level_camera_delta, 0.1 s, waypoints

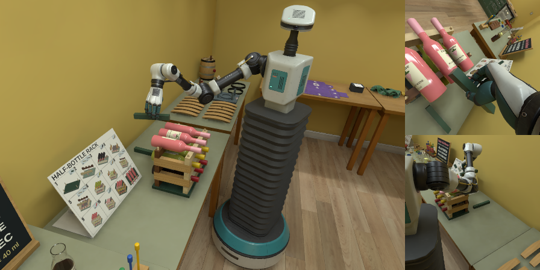R -191 579 1222, -10 99 9, 2 9 -100, 19, tips 15 30 124, 20 65 125, 4 63 125, -12 60 122, -28 61 109. Base. Camera 902, 4 48 87, 100 -7 0

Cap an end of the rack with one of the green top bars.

R499500502500500499486t500525490i500483494m501494497r500495498l500500500 B513511548
